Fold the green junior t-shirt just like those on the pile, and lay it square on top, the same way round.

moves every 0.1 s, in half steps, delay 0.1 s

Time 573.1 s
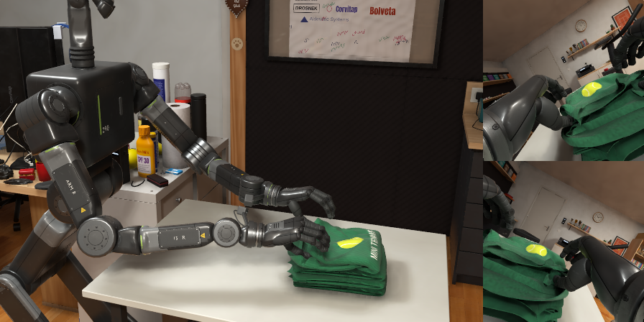C518 R544652549576565506565426485043t515518624i521575625m504576625r487573622l472575610e414643547 L553652587565565462435574515041t515481624i521426625m504425625r487427621l473424610e464635677

R498498501t500504500m500499500r500497500l500497500 L496498502t500496500i500502500r500504500l500504500
R495500502t501512498i500494499m500496499r500497500l500497500 L495500502t501488498i500506499m500504499r500504500l500504500
R493500503t500504500i500496500m500495500r500498500 L493500503t500496500i500504500m500504500r500502500l500502500
R493500503t500503500i500496500r500496500l500496500 L493500503t500497500i500504500m500504500r500503500l500504500
R492502501t499501501i500497501m500496501 L493500503t499499501i500503501m500504501
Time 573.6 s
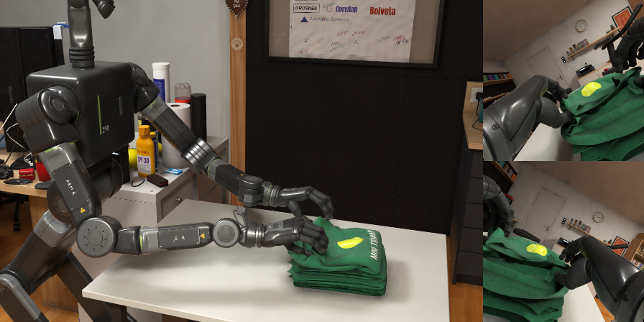C518 R543652549576565506565426485029t516526624i521569625m504571625r487569622l472571610e413643547 L552652587566565462435574515029t515474624i521431625m504429625r487431621l473429610e463636677

R492502501t499503500i500496500m500496500r500495500l500495500 L492500501t500497500i500504500m500504500r500505500l500505500
R494500501t500504500i500495500m500495500 L494500501t500496500i500504500m500505500
R495500502t500505500i500495500m500495500r500496500l501496500 L495500502t500495500i500505500m500505500r500505500l500504500
R495500502m500495500r500497500 L495500502m500505500r500503500
R495500502t500504500i500496500m500495500r500496500l500496500 L495500502t500496500i500504500m500505500r500504500l500504500
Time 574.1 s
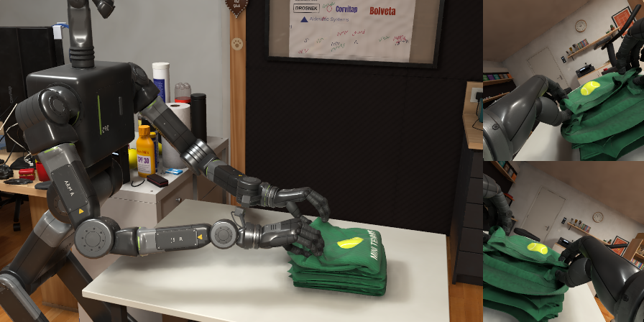C518 R542654549576565506565426485016t515531624i521562626m504563625r487562622l473564610e412644547 L551653588565565462435574515016t515468624i521438626m504437625r487438621l472436610e462637678

R495500502t500505499i500496499m500498500r500494500l500494500 L495500502t500493498i500505499m500502499r500505500l500506500
R495500502t501517494i499490497m500496498r500494500l500494500 L495500502t502481493i499511496m500505498r500506500l500506500
Rt503526490i499486495m500493497r500495500l500495500 L496500502t503474489i499514494m500507497
R496500502t503525489i499487495m500493497 L496500502t503477490i499513495
R496502502i500486494 L496500502t503478490i499514495m500506498
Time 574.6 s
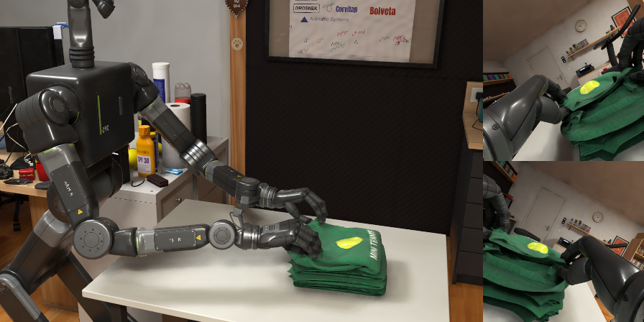C518 R541654549576565505565426485003t516540622i520557625m504558624r487555622l472557610e411644548 L550653588566565462435575515002t515459622i521443624m504441624r487445622l472443610e462637678

R495500502t503523489i500485494m501493498r500499500l500499500 L495500502t503477489r500501500l500501500
R495500502t503524489i499484494r500498500l500499500 L495500502t503477489i500516494m500507498r500502500l500502500
Rt503524488m501492497l500498500 Lm500507497
Rt503525488i498483494m500492497r500498500 Lt503476489i499517494m501508497r500502500l500502500
Rm500492497l500498500 Li498517493
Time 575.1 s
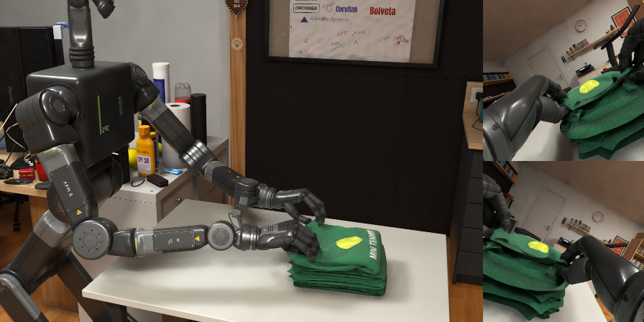C518 R540655550576565505565426485002t515540623i519557625m504557625r487553622l472554610e410645548 L549654588566565462435575515001t516458622i522443626m504442625r487447622l472445610e461637678

Rt503526488i500482493m500492497r500498500 Lt503476488
Rm500491497 Lt503475488i498518493m500509497r500501500l500501500
Rl500499499
Rt503527487i499482492r500499499 Lm500509496r500501500
Rt503528487m501491496r500498499l500499500 Lt503474487m500509496r500501500l500501500
Li499519492r500501500
hold
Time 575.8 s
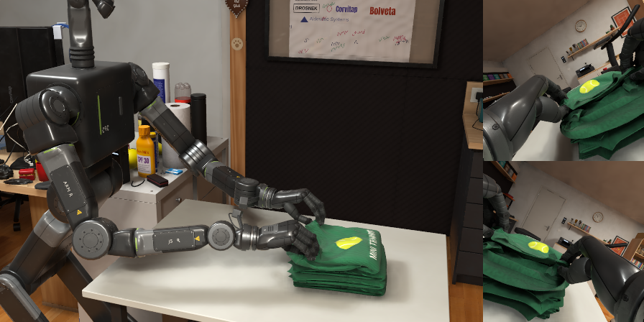C518 R540655550576565506565426485001t514540623i518556625m504556625r487550621l472552609e410645548 L549654588566565462435575515001t515459623i521443626m504443625r487449622l472447610e461637678

Ri502481493 Lr500501500
Ll500501500
Rl500499500
Rt505529486i503480492m501491496
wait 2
R496496502r500499500 L496496502
R495494502 L495494502
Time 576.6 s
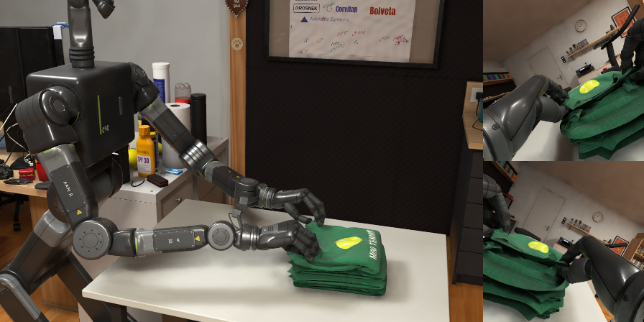C518 R540655550576565506565426485001t515540624i518556626m505556625r487550621l472551609e410645548 L549654588565565462435574515000t516458623i525445626m503443625r487450622l472448610e461637678

R492492501 L493494503
R492492501m500490496 L493494503
R490492502 L491494504
R490492502 L489492505
R488494503 L489494505
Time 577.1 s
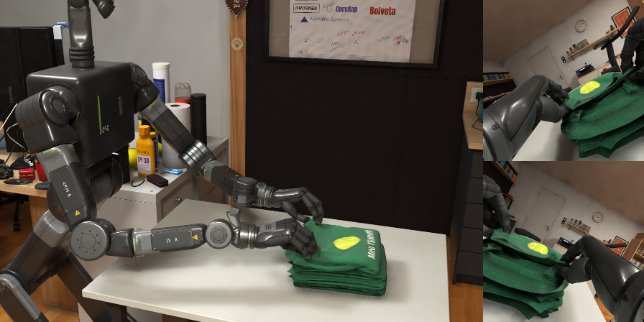C518 R539653550576565506565426485001t515540624i518556626m505556626r487549621l472551609e408646547 L548653588565565462435574515000t516458623i525445626m503443625r487450622l472448610e461638680

R486496504l500499500 L486496504
R486498502 L486496504
R486496502 L485498505
R485496505 L485498505
R485498505 L485498505
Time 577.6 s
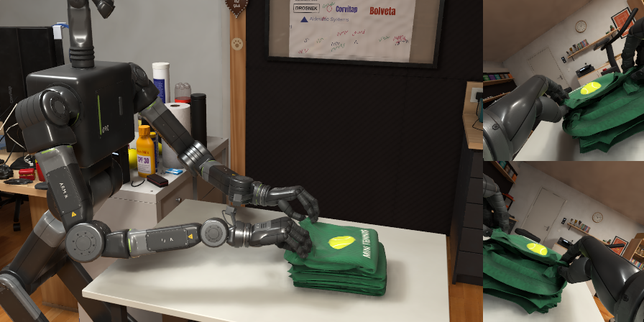C518 R536653550576565506565426485001t515540624i518556626m505556626r487549621l472550609e406647547 L545652589566565462435574515000t516458623i525445626m503443625r487450622l472448610e460639681

R486498504 L487498506
R488500503 L489500505
R488500503 L489500505
R488500503 L489500505e501500508
R492498501
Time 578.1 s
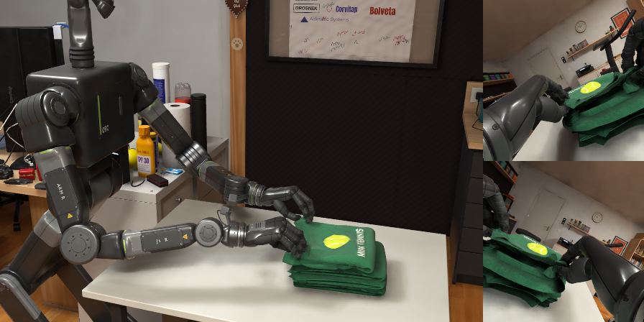C518 R533653551576565506565426485001t515540624i518556626m505556626r487549621l472550609e403648548 L542653590566565462435575515000t516458623i525445626m503443625r487450622l472448610e458640683

L496498502
hold
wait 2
R498500501 L498500501
R498504501 L500504500
R501506502 L500506500
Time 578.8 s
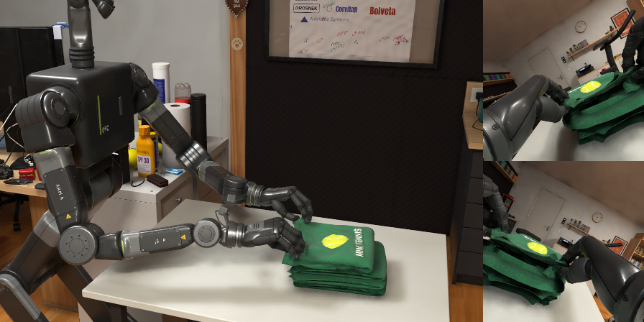C518 R532654551576565506565426485001t515540624i518556626m505556626r487549621l472550609e402648548 L541653590566565462435574515000t516458623i525445626m503443625r487450622l472448610e458640684

R501504502 L500504500
R501502502 L501502502
R500502500 L501502502i495517493
R500500500t503523491i502484494m500493497r500501500l500502500 L501500502t502481492i495513494m501507497r500499500l500498500
R500498500t501508497i503493497m500498498r500506500l500505500 L500498500t501495499i497505498m501502499r500495500l500495500
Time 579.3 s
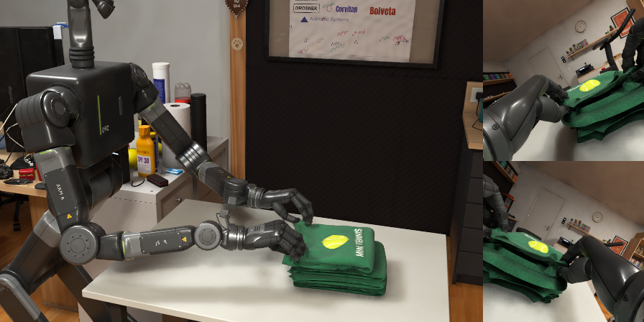C518 R532655551576565506565426485002t515539624i518556626m505556626r487549621l472550609e403648548 L542655590565565461435574515000t514458622i522444626m503444625r487450622l472448610e458640683

R500496500t500498500i502501499m499501499r501508500l500506500 L502496499t501505501i499499499m501499500r500493500l501494500
R503496501t500497500i501501499l500506500 Lt501507502i500498500m500498500r500493500l499493500
R503496501t500495501i501504500m500503500r500506500l501506500 L503496501t501508502i500497500m500497500r500495500l500494500
R503496501t500496500m500503500l500506500 L503494501t501507501i500497500m500497500r500496500
R502494499t500495500i500504500m500504500r500505500l500506500 L503494501t500504500i500497500m500497500r500496500l501496500
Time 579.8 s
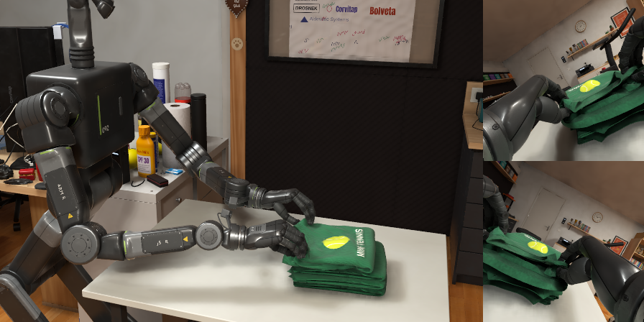C518 R533655551576565506565426485009t515535625i521559625m504558625r488559621l473559609e403648548 L542654590565565462435574515010t515466625i521441626m504441625r487441621l472439610e458640683

R502494499t500498500i500502500m500502500r500502500l500503500 L502494499t500501500i500499500m500499500r500498500l500498500
R502494499t500497500i500503500m500504500r500504500l500504500 L502494499t500502500i500497500m500497500r500496500l500496500
R502494499 L503492501t500501500r500498500l500498500
R503492501t500496500i500504500m500505500r500505500l500505500 L503492501t500504500i500495500m500495500r500495500l500496500
R503490501t500498500i500502500m500502500r500502500l500502500 L503492501t500501500i500498500m500498500r500499500l500499500
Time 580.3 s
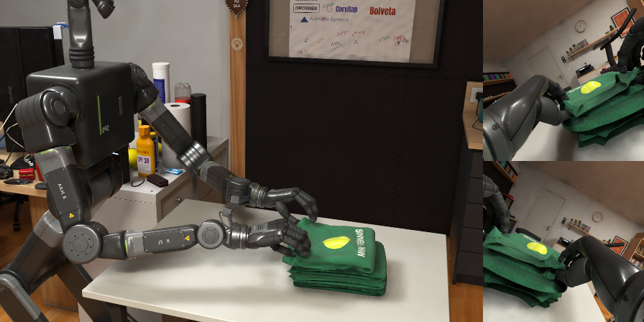C518 R534654550576565506565426485018t515530624i521563625m504564625r488564621l472566609e404647548 L543653590565565462435574515018t515470625i521437626m504437625r487436621l472434610e459640682

R503490501t500495500i500505500m500504500r500504500l500505500 L502492499t500505500i500495500m500495500r500495500l500495500
R502492499t500498500i500502500m500502500r500502500l500502500 L502492499t500502500i500499500m500499500r500498500l500498500
R500492500t500494500i500505500m500505500r500505500l500505500 L500492500t500506500i500495500m500495500r500494500l500494499
Rt500498500i500502500m500502500r500502500l500502500 L501492502t500501500i500499500m500499500r500499500l500499499
R496494502t500496500i500504500m500504500r500504500l500504500 L497494503t500504500i500496500m500496500r500496500l500496500
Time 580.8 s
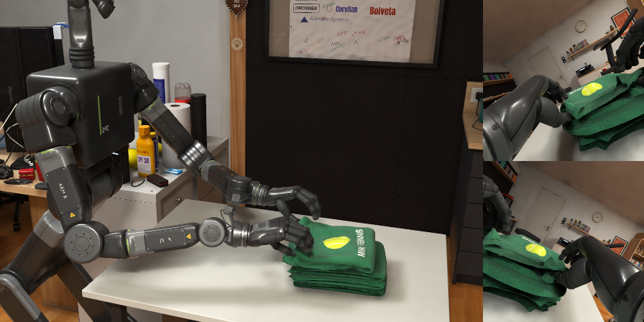C518 R535653550576565506565426485030t515524624i522569625m504569625r487570621l472572609e405647547 L544652589565565461435574515029t515475625i521431626m504431625r487430621l472428609e460639682

R495494502t500498500m500502500r500502500l500502500 L495494502t500501500i500499500m500499500r500499500l500499500
R490494502t500497500i499503500m500503500r500503500l500503500 L489496505t500504500i500496500m500496500r500497500l500497500
R486496504 L487496506t500501500i500499500m500499500r500499500l500499500
R484496503t500498500i500502500m500502500r500502500l500502500 L485496506t500503500i500497500m500497500r500497500l500497500
R482496504t500498500i500502500m500502500r500502500l500502500 L483494505i500499500m500499500r500499500
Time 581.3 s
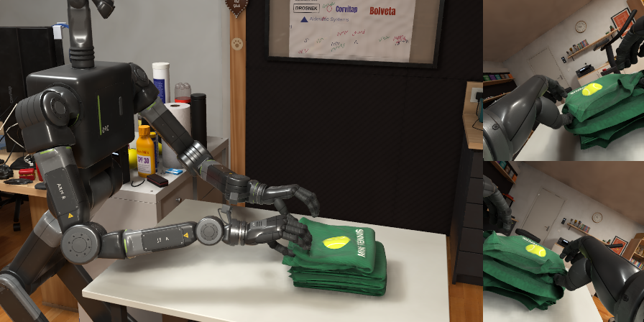C518 R533652551576565506565426485037t515521624i521573626m504573625r487574621l472575609e404647547 L542651590566565462435574515036t515478625i521428626m504428625r487427622l472425609e459639683

R482494504t500498500 L481496506t500503500i500498500m500498500r500498500l500498500
R480494504t500498500i500502500r500502500l500502500 L480496504
R480494504i500501500m500501500r500501500 L481496506i500498500m500498500r500498500l500498500
R482496504i500501500 L481494506t500501500
R482494504 L484494507e499500512
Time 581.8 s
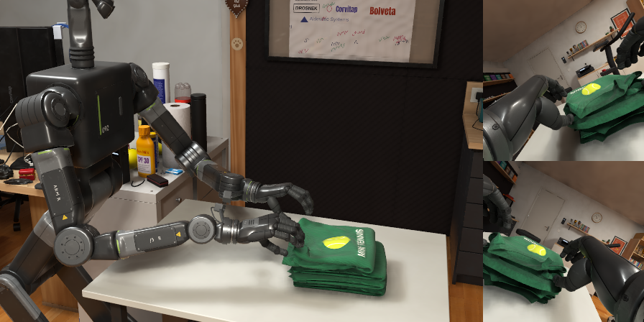C518 R528651552576565505565426485042t515519624i521576626m504575625r487576621l472578609e399649547 L537650592566565462435574515042t515481625i521425626m504425625r487424622l472422609e457641686

R482494504t500499500m500501500r500501500 L483494505t500501500i500499500m500499500r500499500e499498512
R480494504 L481494506
R480492504i500501500l500501500 L481494506
R480494504 L481494506
R482494504t501499500 L481492506t500501500r500499500l501499500
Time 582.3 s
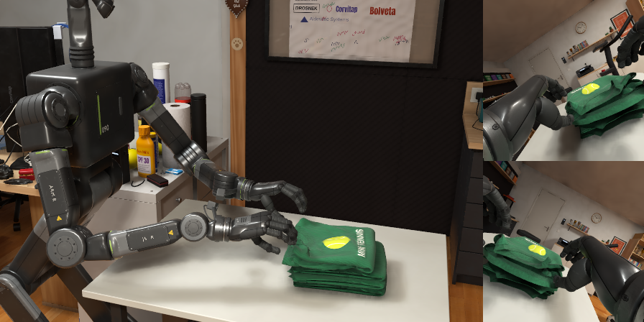C518 R523650552576565505565426485044t514518624i521576626m504576625r487577621l472579609e394650547 L533649593565565461435575515044t515482625i521424626m504424625r487423622l472422609e455641689

R482492504 L481494506
R481492502m500501500r500501500 L483494505i500499500m500499500l500499500
R479492503t500499500 L483492505
R480492504l500501500 L481492506
R482494504 L481494506
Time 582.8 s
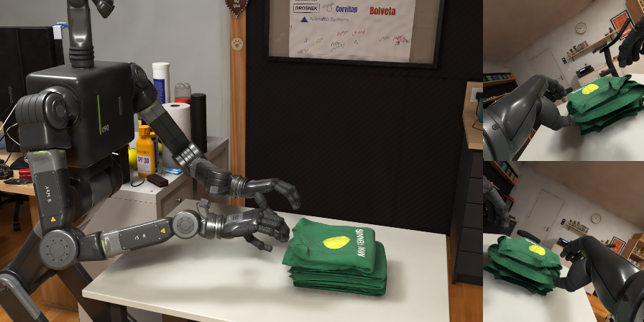C518 R519648553576565506565426485045t515517624i521577626m504577625r487578621l472579609e391651546 L529648594566565462435575515045t515483625i521423626m504423625r487423622l472421609e454642691

R482494504 L483494505
R488494503 L489496505
hold
hold
hold
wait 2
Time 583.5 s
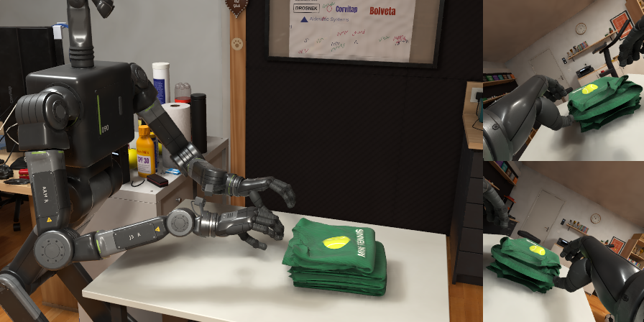C518 R516648553576565506565426485046t515517624i521577626m504577625r487578621l472580609e388651546 L526648595566565462435575515045t515483625i521423626m504423625r487423622l472421609e452643692

L500498500
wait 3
R494492501t500498500i500503500m500502500r500502500l500502500 L495492504t500503500i500498500m500498500r500498500l500498500
R487484501501500502500 L491484508499500503500t500502500
R482480499t500496500i500504500m500504500r500504500l500503500 L488480512t501504500i500496500m500496500r500496500l500496500
R480478500501502502500t500498500i500502500m500502500r500502500 L487480510501502502500t501502500i500498500m500498500r500498500l500498500e510492517
R480478500t500495500i500504500m500504500r500504500l500504500 L487480510501502502500t500505500i500495500m500496500r500495500l500496500
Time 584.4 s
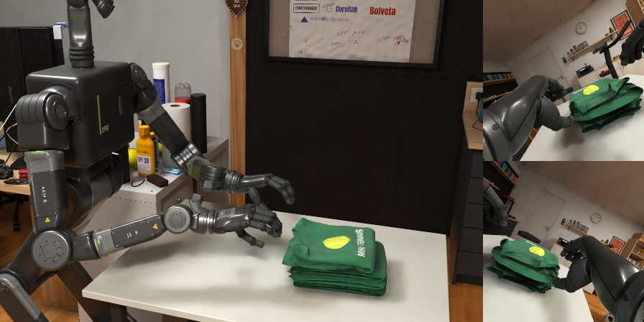C518 R514645553575566506566426485050t515514624i521580626m504580625r487580621l472582609e387651545 L525645596565566461434574515050t515485625i521421626m504420625r487420622l472418609e452643694

R480478500501500502500t500498500i500502500m500502500r500502500l500502500 L486476513501502502500t500502500i499498500m500498500r500498500l500498500
R479476498502500504500t500494500i500505500m500505500r500506500l501502500e488492477 L485474515500502504500t500506500i499495500m500495500r500494500l500495500
R476474500t500498500i500502500m500502500r500502500l501502500 L483474516t500503500i500498500m500498500r500498500l500498500
R474470501501500502500t500493500i500506500m500507500r500506500l500506499 L483472516501500502500t500507500i500493500m500493500r500494500l501495499
R473470499502500504500t500498500i500502500m500502500r500502500l500503500 L480470515502502504500t500503500i500497500m500497500r500497500l501498500
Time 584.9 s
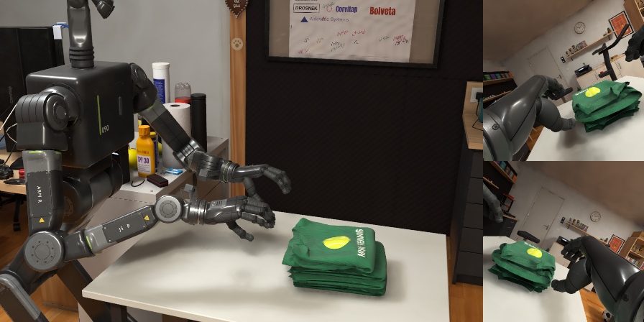C518 R509640553574567506567428483062t515509624i521585626m504585625r487586621l473587609e383650542 L521639600563567460433572517062t515491625i521415626m504415625r487414622l472412609e454641698

R473468499t500493500i500507500m500507500r500507500l500506498 L481468517500502504500t500507500i500493500m500493500r500493500l500494498
R473468499502502504500t500497500i500503500m500502500r500503500l500502499 L481468517t500504500i500496500m500496500r500496500l500497499
R473468499t500493500i500507500m501507500r500507500l500506498 L481470517500502504500t500507500i500493500m500493500r500493500l500493497
R473470499500500504500t500497500i500503500m501503500r500503500l500503499 L483470516i500496500m500496500r501496500l500496498
R474472501t500493500i500507500m500508500r500507500l500506497 L483472516t500507500i500494500m500493500r501494500l500494497
